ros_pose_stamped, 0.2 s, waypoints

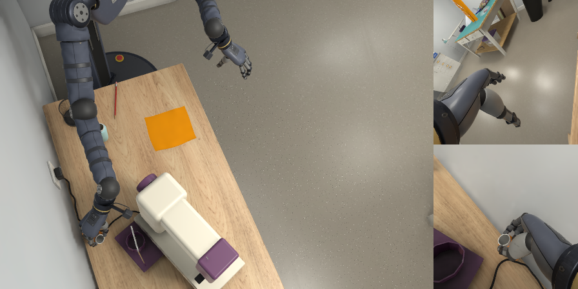R 427 -814 87, 15 -18 -97, -30 -94 12, 15, tips 15 26 125, 15 70 126, 7 43 68, -10 41 61, -21 40 55. L 611 -21 158, 0 0 -100, -100 0 0, 96, tips 15 12 123, 21 -106 124, 4 -106 125, -13 -107 122, -28 -104 102. Camera 771 -959 1629, -6 38 -92, 92 37 9
right_pose: {position: {x: 0.4269, y: -0.8136, z: 0.0870}, orientation: {x: 0.982, y: -0.148, z: 0.086, w: 0.076}}
right_gripper: {position: 0.0152}
right_thumb: {thumb_x: 0.0149, thumb_y: 0.0263, thumb_z: 0.1245}
right_index: {index_x: 0.0154, index_y: 0.0696, index_z: 0.1257}
right_middle: {middle_x: 0.0065, middle_y: 0.0434, middle_z: 0.0680}
right_ring: {ring_x: -0.0098, ring_y: 0.0407, ring_z: 0.0606}
right_little: {little_x: -0.0213, little_y: 0.0404, little_z: 0.0547}
left_pose: {position: {x: 0.6108, y: -0.0207, z: 0.1582}, orientation: {x: 0.708, y: -0.707, z: -0.001, w: 0.000}}
left_gripper: {position: 0.0960}
left_thumb: {thumb_x: 0.0150, thumb_y: 0.0120, thumb_z: 0.1231}
left_index: {index_x: 0.0211, index_y: -0.1056, index_z: 0.1242}
left_middle: {middle_x: 0.0040, middle_y: -0.1062, middle_z: 0.1253}
left_ring: {ring_x: -0.0126, ring_y: -0.1069, ring_z: 0.1215}
left_little: {little_x: -0.0282, little_y: -0.1044, little_z: 0.1022}

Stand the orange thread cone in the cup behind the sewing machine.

right_pose: {position: {x: 0.4273, y: -0.8124, z: 0.0985}, orientation: {x: 0.982, y: -0.148, z: 0.085, w: 0.076}}
right_gripper: {position: 0.0005}
right_thumb: {thumb_x: 0.0152, thumb_y: 0.0307, thumb_z: 0.1236}
right_index: {index_x: 0.0159, index_y: 0.0643, index_z: 0.1248}
right_middle: {middle_x: 0.0065, middle_y: 0.0439, middle_z: 0.0674}
right_ring: {ring_x: -0.0099, ring_y: 0.0409, ring_z: 0.0605}
right_little: {little_x: -0.0209, little_y: 0.0399, little_z: 0.0550}
left_pose: {position: {x: 0.6107, y: -0.0209, z: 0.1581}, orientation: {x: 0.708, y: -0.707, z: 0.000, w: 0.000}}
